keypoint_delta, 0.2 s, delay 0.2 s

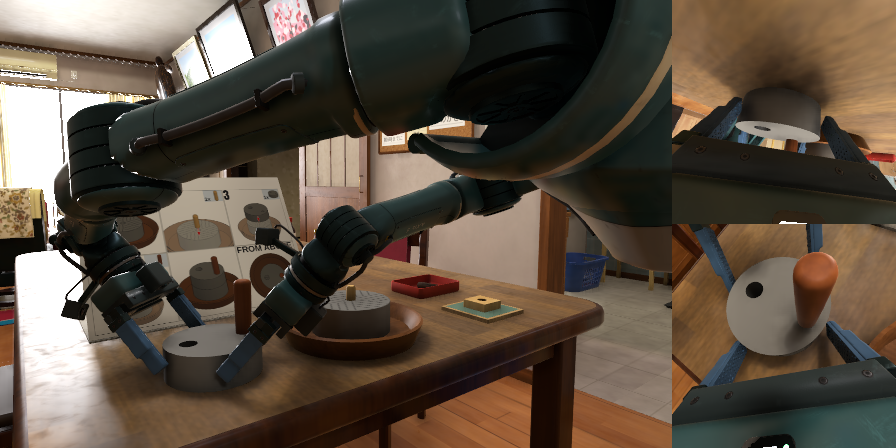R -120 227 591, -64 76 14, 19 -2 98, 110. L -216 225 609, 64 76 -12, 18 0 98, 110. Base. Camera 978, 0 10 100, 100 1 0

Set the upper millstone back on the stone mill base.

R486500503501500504499500495 L513501498503497500503498500 B500500500
